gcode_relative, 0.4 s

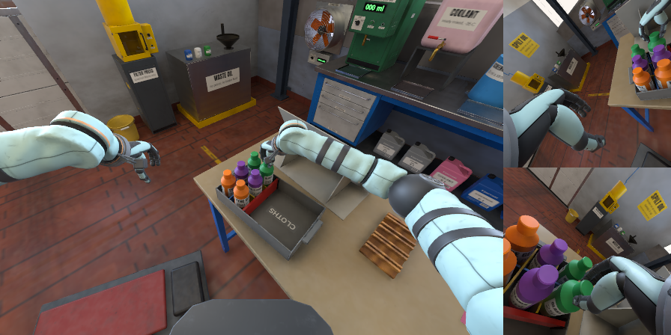R 579 -54 1008, 1 0 -100, 89 46 1, 22, tips 13 22 104, 18 56 105, 3 56 105. L 423 261 1133, 0 0 -100, -100 0 0, 46, tips 12 -10 104, 17 -69 105, 3 -68 106. Base. Head 0 45. Camera 88 1 1498, 69 0 -73, 0 -100 0

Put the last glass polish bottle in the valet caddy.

T1 G91 G1 X-0.2 Y-0.2 Z-9.9 A0.0 B0.0 C0.0 S7.0
T2 G91 G1 X0.0 Y0.0 Z0.0 A0.0 B0.0 C0.0 S46.2
